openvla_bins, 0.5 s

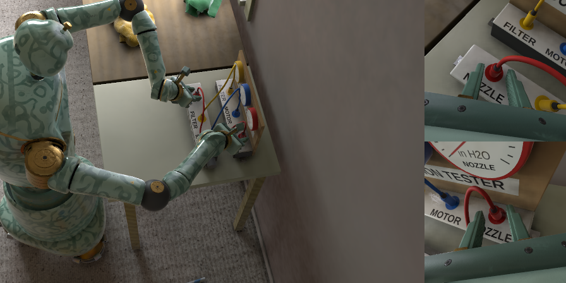R 103 -22 1816, 52 -13 84, 65 70 -29, 35. L -65 -177 1887, 51 0 86, 57 75 -33, 35. Base. Camera 1652, 9 -47 -88

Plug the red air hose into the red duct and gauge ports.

101 161 88 127 128 128 82 97 134 105 128 128 128 82 128 128 128
